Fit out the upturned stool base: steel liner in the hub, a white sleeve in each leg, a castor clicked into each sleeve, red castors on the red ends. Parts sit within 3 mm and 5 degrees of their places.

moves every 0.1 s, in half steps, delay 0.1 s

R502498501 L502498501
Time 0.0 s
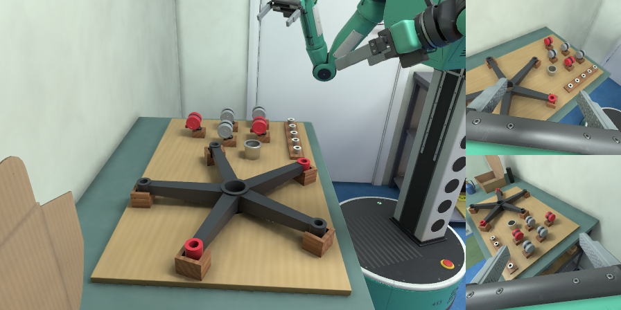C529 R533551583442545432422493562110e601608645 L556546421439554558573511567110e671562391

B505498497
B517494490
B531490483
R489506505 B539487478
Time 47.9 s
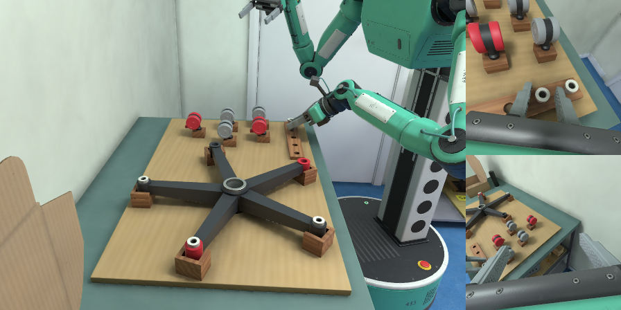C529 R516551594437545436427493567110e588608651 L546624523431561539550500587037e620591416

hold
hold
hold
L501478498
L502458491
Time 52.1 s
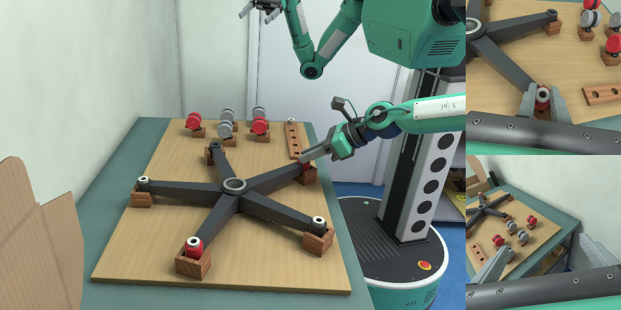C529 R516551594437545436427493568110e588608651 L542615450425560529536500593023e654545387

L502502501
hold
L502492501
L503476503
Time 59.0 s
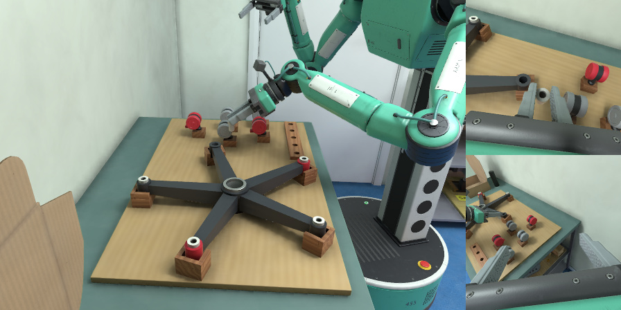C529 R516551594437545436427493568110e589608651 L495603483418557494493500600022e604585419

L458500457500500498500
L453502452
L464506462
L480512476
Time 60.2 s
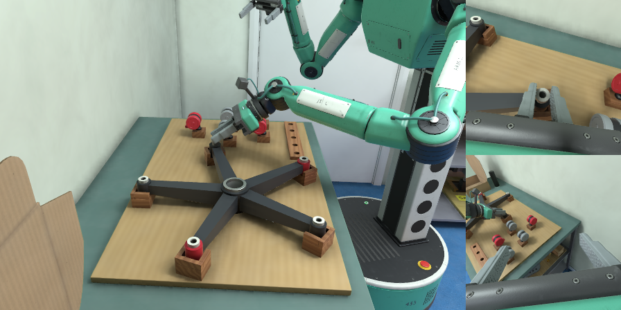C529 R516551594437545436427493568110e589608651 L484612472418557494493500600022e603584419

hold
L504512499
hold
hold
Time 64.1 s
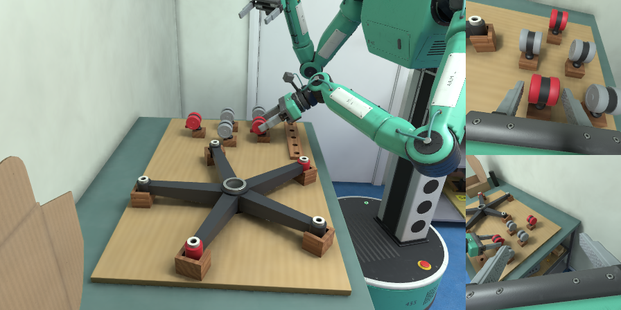C529 R516551594437545436427493568110e588608651 L519618509418557504505500600052e612597427

hold
hold
hold
L502476500
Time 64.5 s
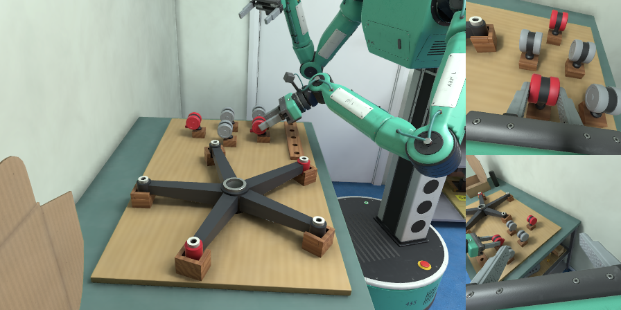C529 R516551594437545436427493568110e588608651 L519618509417556504505500600041e612598427

L501450496
L495422481500498500500
L490414461500494500500
L481434431500490500500
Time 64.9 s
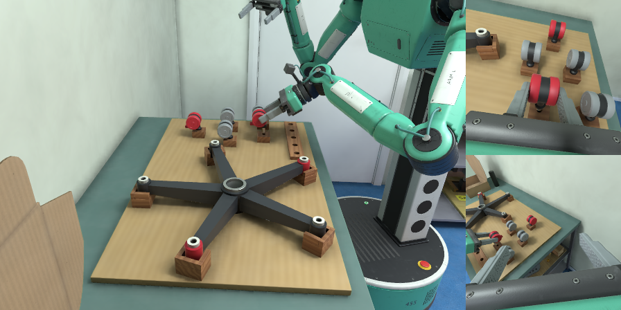C529 R516551594437545436427493568110e588608651 L519609507418556504505500600041e609595425

L472464404499488502500
L468486388499486502500
L468492386500484502500e535472456
L468496388500484502500
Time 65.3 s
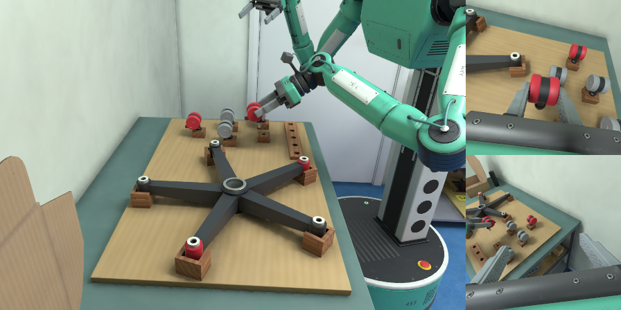C529 R516551594437545436426493567110e588608651 L513600489417556497497501600041e611586416

L470496388499484502500
L470494388499486502500
L468494388499486502500
L468496388499484502500
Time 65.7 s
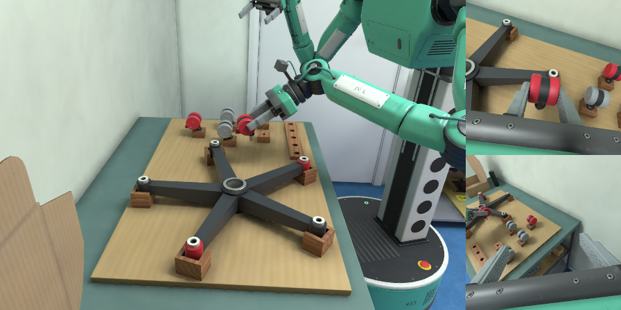C529 R516551594437545436427493567110e589608651 L506599466418555488486500599041e618580408

L470496388499484502500
L471496390499486502500
L471494390499486502500
L470494388499484502500
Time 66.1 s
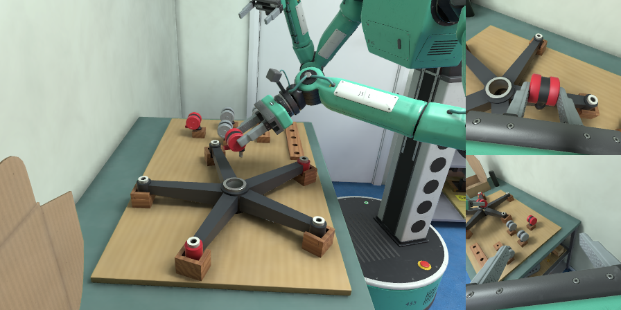C529 R516551594437545436427493567110e589608651 L499599442419554479475501597041e621574402

L469494390500484502500
L471496390500484502500
L471494390499486502500
L471494390499486502500
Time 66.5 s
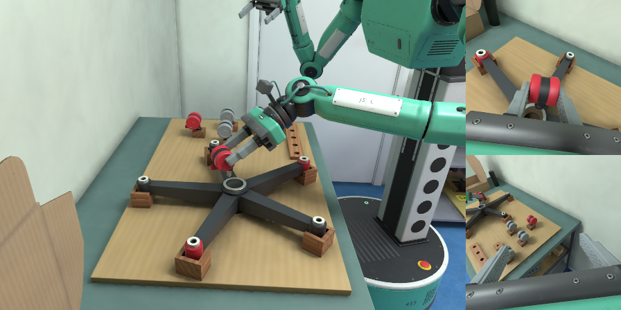C529 R516551594437545436427493568110e589608651 L492599418421553469464500593041e622570400

L471494392499484502500
L471494392499484502500
L472494394499486502500
L472494394499486502500
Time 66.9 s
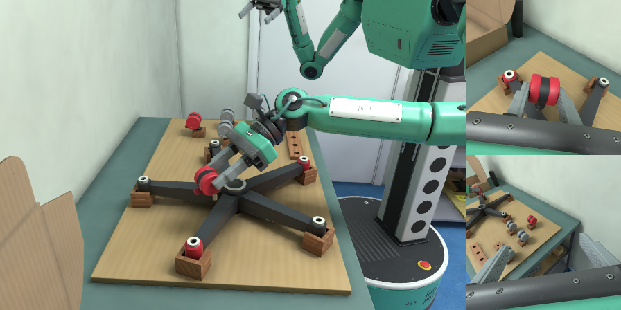C529 R516551594437545436427493568110e589608651 L485598394424552461454501589041e619567399

L473494400499486502500
L478494421499488502500
L484494444500492502500
L493496473500496500500
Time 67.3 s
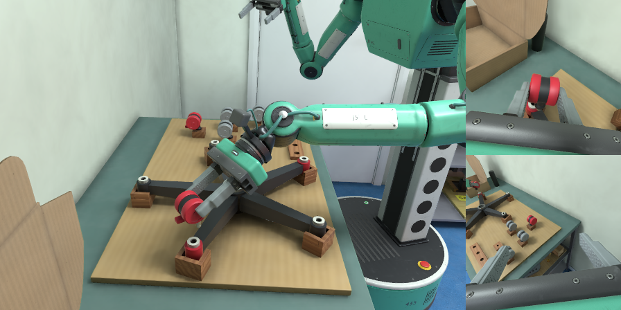C529 R516551594437545436427493568110e589608651 L479597373428551453446500584041e612565401

hold
hold
hold
hold
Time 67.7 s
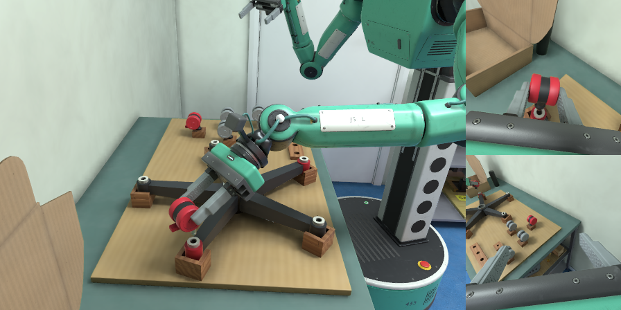C529 R516551594437545436427493567110e589608651 L478597369428551452444500583041e611565402

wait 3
L499508504
L498520507501500498500
L500526506
L500522502
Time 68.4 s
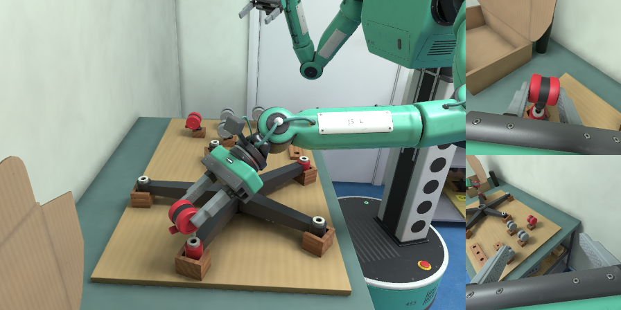C529 R516551594437545436427493568110e589608651 L477600370429552452444500583041e610565402

L502522501
L502520501e495516512
L503520503
L501518504
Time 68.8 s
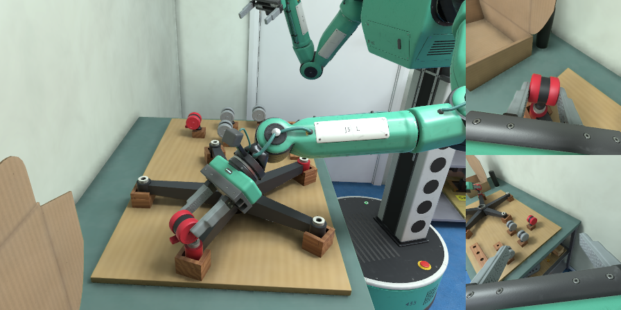C529 R516551594437545436427493567110e589608651 L477605370429552453444500583041e609568404

L500508502
hold
hold
L500504502
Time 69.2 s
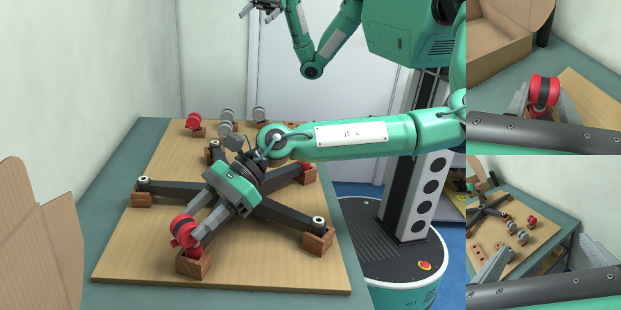C529 R516551594437545436427493567110e589608651 L477607370428551452444500583041e609569405

L500502502501500498513
L500500502
hold
hold
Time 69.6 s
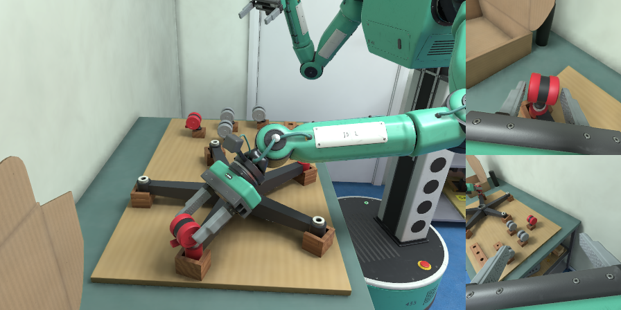C529 R516551594437545436427493568110e589608651 L477607370429552453445500583054e609569405

L504492501
L504472501
L503450505500500500506
L509432527500502500500
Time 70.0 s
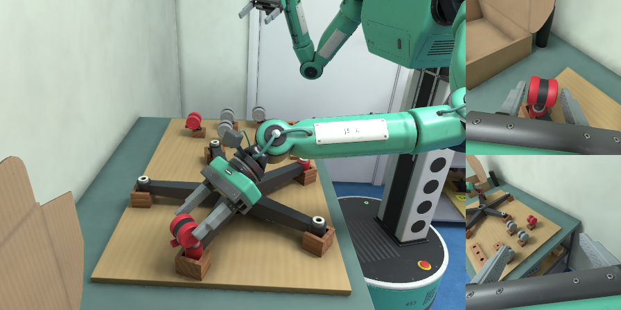C529 R516551594437545436427493568110e589608651 L477604370429552453444500583060e609568404

L516428556500506500500
L525452584500510498500
L532486603501512498500
L532506612501514498500
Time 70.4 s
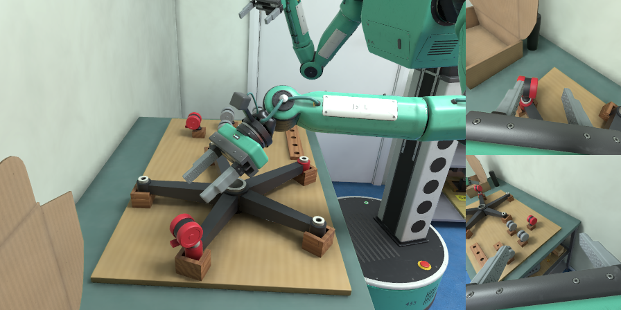C529 R516551594437545436427493567110e589608651 L481593384427553456449500586060e613564400

L532508614500514498500
L532510614500512498500
L532510614501512498500
L532510614501514498500
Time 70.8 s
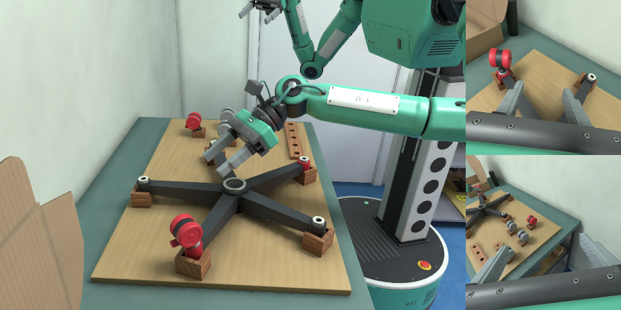C529 R516551594437545436427493567110e589608651 L487594404424553462456501590060e618567399

L532508614501514498500
L534508613502512500500
L532508614500512500500e493532520
L532510612500514498500
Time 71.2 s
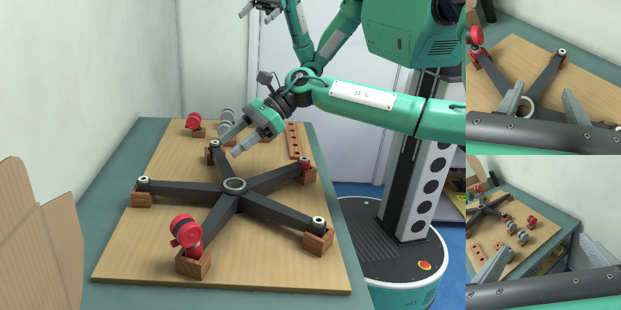C529 R516551594437545436427493567110e589608651 L495597431421555471466501594060e619571401

L532510612501514498500
L532508612501512498500
L534508613500512498500
L534508613500514498500
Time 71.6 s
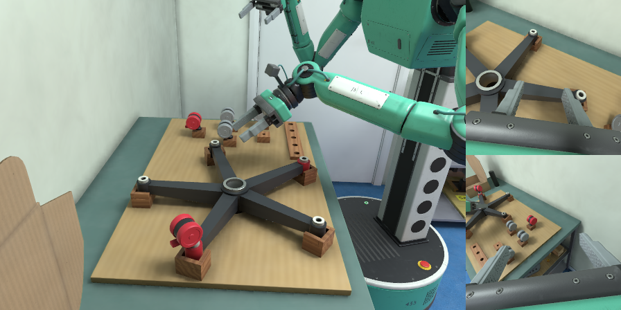C529 R516551594437545436427493567110e588608651 L500599452420556478473501596060e617577406

L534508613501514498500
L533508609501512498500
L534510611501512498500
L534508611500512500500
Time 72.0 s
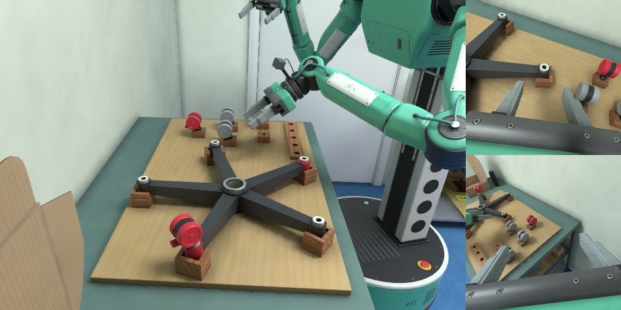C529 R516551594437545436427493568110e588608651 L508601479419557486484501599060e611584413

L534508611500514500500
L534508611501514498500e472538561
L534508611501514498500
L534508611501512498500
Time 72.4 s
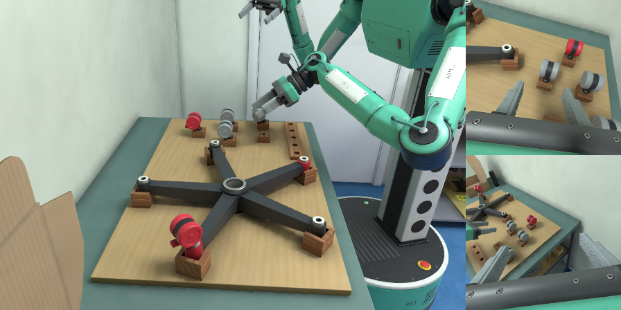C529 R516551594437545436427493568110e588608651 L514603499419558493492501600060e605591425

L536510611500512498500
L535512609500512498500
L531516601502512500500
L525526576502508500500
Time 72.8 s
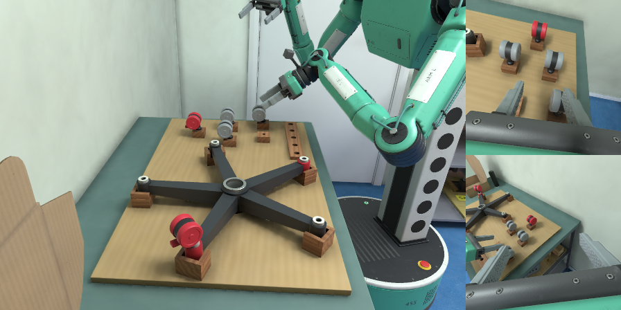C529 R516551594437545436427493568110e589608651 L522606526420559501502501600060e598598440

L515530546
L509520518500502500500
L503506503
hold
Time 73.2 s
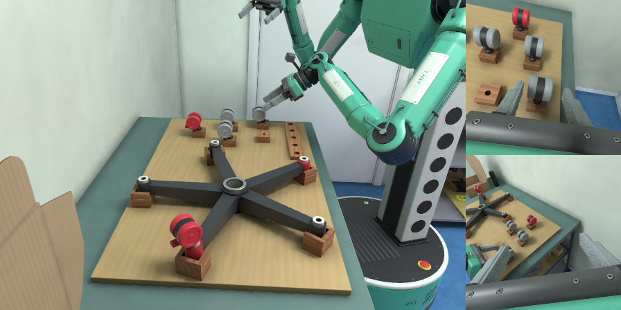C529 R516551595437545436427493568110e589608651 L525611535420559504505500600060e598602448

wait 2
L504498499
L503498497
L505498495
hold
